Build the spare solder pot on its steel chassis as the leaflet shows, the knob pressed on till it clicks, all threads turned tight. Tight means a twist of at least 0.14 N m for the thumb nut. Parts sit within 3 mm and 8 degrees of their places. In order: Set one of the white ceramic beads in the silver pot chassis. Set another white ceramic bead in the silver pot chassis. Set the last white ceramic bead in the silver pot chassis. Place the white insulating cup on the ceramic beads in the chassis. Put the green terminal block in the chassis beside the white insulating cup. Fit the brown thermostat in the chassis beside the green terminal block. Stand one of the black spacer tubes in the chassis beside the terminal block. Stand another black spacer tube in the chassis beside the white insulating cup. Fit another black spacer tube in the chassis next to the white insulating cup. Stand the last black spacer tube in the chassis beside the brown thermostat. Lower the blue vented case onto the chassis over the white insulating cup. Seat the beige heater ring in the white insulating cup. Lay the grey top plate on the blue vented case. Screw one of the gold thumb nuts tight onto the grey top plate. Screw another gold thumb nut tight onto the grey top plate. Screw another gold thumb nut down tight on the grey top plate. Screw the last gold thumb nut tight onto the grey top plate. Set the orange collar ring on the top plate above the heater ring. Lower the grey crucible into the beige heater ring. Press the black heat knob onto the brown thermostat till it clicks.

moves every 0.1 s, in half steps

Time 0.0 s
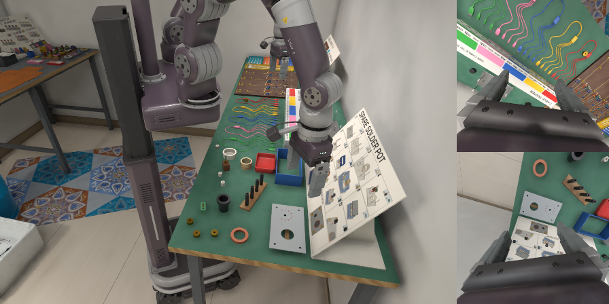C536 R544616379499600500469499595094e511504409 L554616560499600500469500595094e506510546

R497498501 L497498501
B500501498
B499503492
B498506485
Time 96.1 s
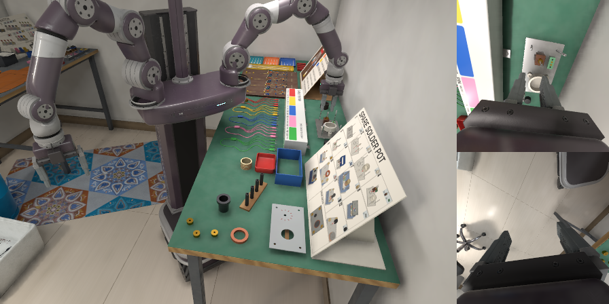C536 R379640409500600501587500550094e401529447 L609648536500600499598500481031e564537535

L434496418
L432502417
L432502417
L430502416
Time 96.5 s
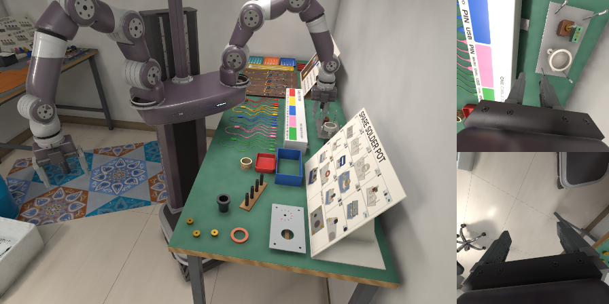C536 R379640409500600501587500550094e401529447 L595648518500600500598500481031e557532525

L430502416
L429502417499498502500
L431500418
L434500418
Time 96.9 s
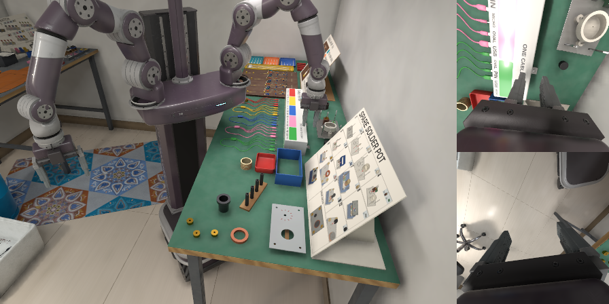C536 R379640409500600501587500550094e401529447 L580648500500600500598500482031e549529514

L431502418
L431502418497500501500
L429500417497500501503
L432500417
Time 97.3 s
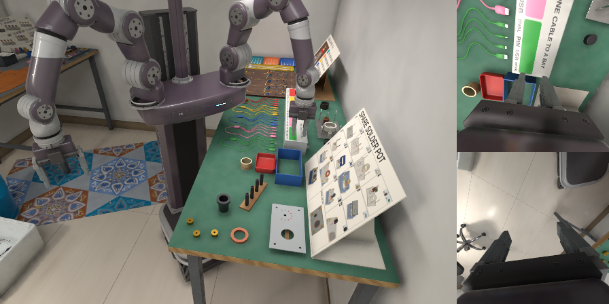C536 R379640409500600501587500550094e401529447 L565648482500600501598500482034e541529503

L432500417
L432502417
L431502418
L431500418
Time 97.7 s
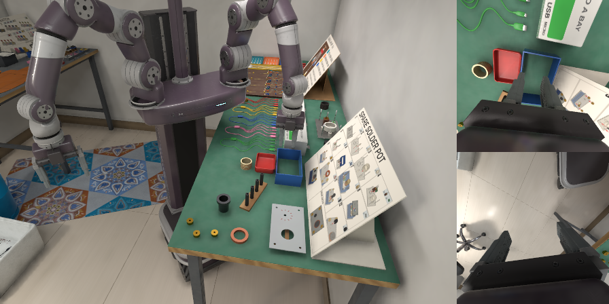C536 R379640409500600501587499550094e401529447 L551648465501600501598499482034e532530493

L431500418498498503500
L431500418
L433500419499500502500
L437502424
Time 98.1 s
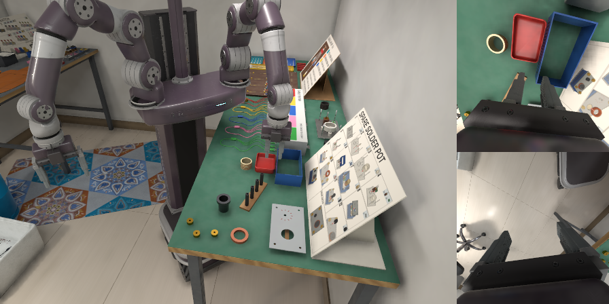C536 R379640409500600501587499550094e401529447 L537648447501600501599500483034e523533484

L441506432
L461516457
L481522481
L494516494
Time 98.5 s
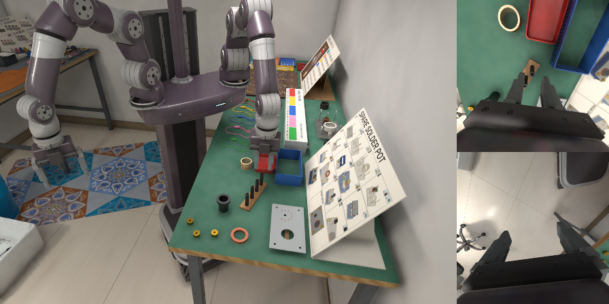C536 R379641409500600501587499550094e401529447 L528652437500600501599500483034e519538477

hold
hold
hold
L501500503
hold
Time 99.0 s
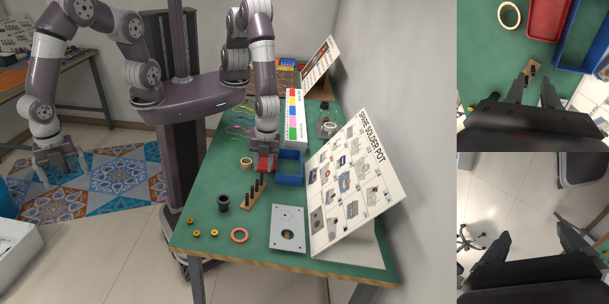C536 R379640409500600501587499550094e401529447 L528652436500600501599500483034e519538476

hold
hold
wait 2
L499512502
L499526502
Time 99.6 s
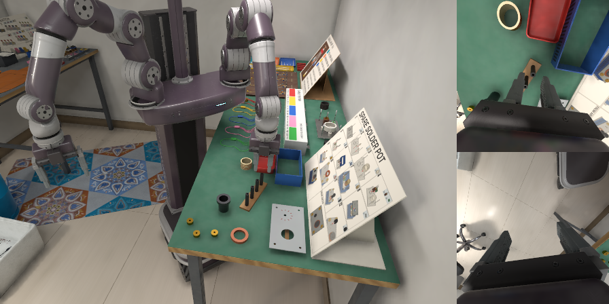C536 R379640409500600501587499550094e401529447 L528654436500600501599500483034e519539476

L502536501
L501538503
L501532503
L501524503
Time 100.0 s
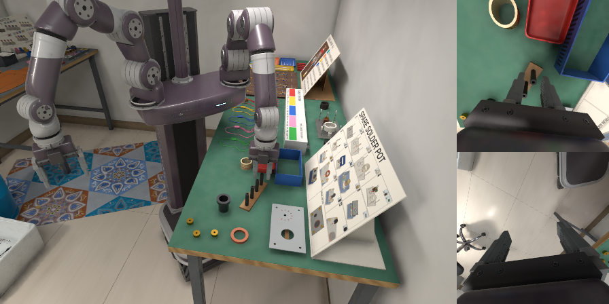C536 R379640409500600501587499550094e401529447 L528662436500600501599500483034e520545472

L501514503
hold
hold
L501498503500500500497
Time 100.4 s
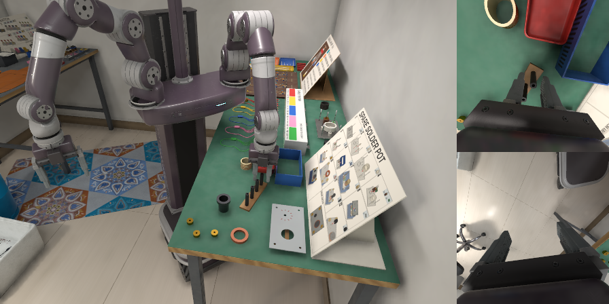C536 R379640409500600501587499550094e401529447 L528664436500600501599500483034e520546472

hold
L501498503500500500497
hold
L501498503499500502497
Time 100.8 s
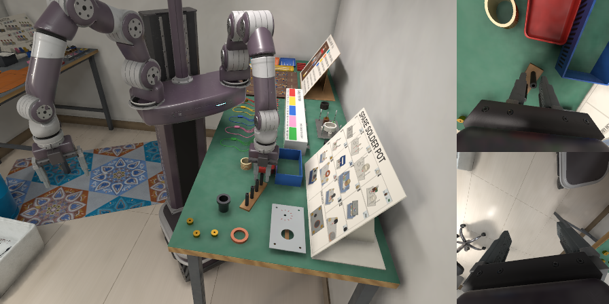C536 R379640409500600501587499550094e401529447 L528663436500600501599500483028e520546472

hold
L501498503500500500497
hold
L501498503500500500497
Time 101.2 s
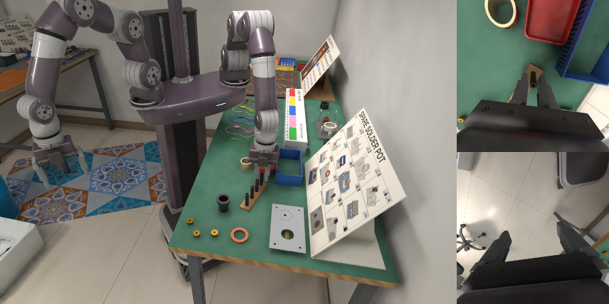C536 R379640409500600501587499550094e401529447 L528663436500600501599500483022e520546472

hold
L502500501500500500497
hold
L501498503500500500497
